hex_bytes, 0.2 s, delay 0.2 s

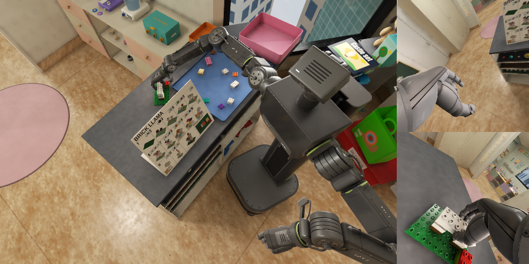R -295 1084 848, 0 100 -1, -100 0 -7, 25, tips 13 19 104, 21 57 105, 5 57 105, -9 35 47, -18 35 43. L 181 796 26, 0 100 0, 98 0 21, 30, tips 13 -10 104, 12 -69 105, 5 -37 63, -8 -34 55, -17 -32 50. Base. Camera 1157, -5 89 45, 100 6 0

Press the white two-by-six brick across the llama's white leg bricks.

8007FD821800800800DFF800800800800800800800800800800800800800800800800800800800800800A01800800800800800800800800800800800800800800800800800800
